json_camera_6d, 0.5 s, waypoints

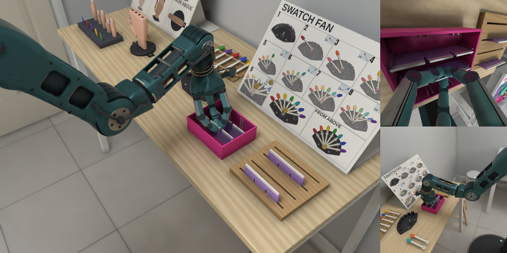R 74 -4 943, 27 92 28, 4 28 -96, 0, tips 0 -7 150, 6 3 152, -9 5 153. Base. Camera 1474, -4 -73 -69
{"arm": {"position": [0.074, -0.004, 0.943], "rotation": [0.962, -0.272, -0.037, 0.043, 0.282, -0.958], "gripper": 0.000, "thumb": [0.000, -0.007, 0.150], "index": [0.006, 0.003, 0.152], "middle": [-0.009, 0.005, 0.153]}, "base": [0.000, 0.000, 0.000]}

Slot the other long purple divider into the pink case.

{"arm": {"position": [0.074, -0.003, 0.944], "rotation": [0.961, -0.273, -0.037, 0.043, 0.284, -0.958], "gripper": 0.000, "thumb": [0.000, -0.011, 0.151], "index": [0.008, 0.005, 0.150], "middle": [-0.008, 0.005, 0.150]}, "base": [0.000, 0.000, 0.000]}
